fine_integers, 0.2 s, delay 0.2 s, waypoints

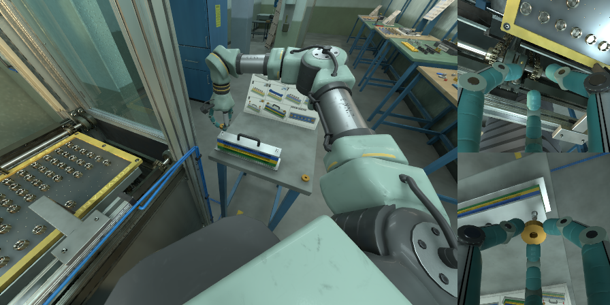R 577 -251 135, 0 0 -100, 99 -14 0, 24, tips 0 -21 145, 17 11 146, -17 10 146. L 349 471 225, 0 0 -100, 100 2 0, 32, tips 0 24 147, 21 -12 147, -20 -12 147. Base. Head -27 47. Camera 97 -35 532, 61 -31 -73, -45 -89 0
57717,-25057,13463,23706,20600,-88,2447,0,-2064,14548,1735,1063,14572,-1727,952,14608,34909,47106,22504,-21972,-22445,80,3184,0,2432,14677,2080,-1180,14698,-2045,-1160,14684,0,0,0,-4676,8209

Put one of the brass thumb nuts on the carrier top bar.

57677,-24871,12751,23778,20593,-159,1023,0,-1454,14335,832,603,14192,-834,448,14134,34944,47132,22483,-21957,-22431,24,3078,0,2436,14673,2077,-1171,14703,-1992,-1106,14600,-6,14,5,-4674,8209
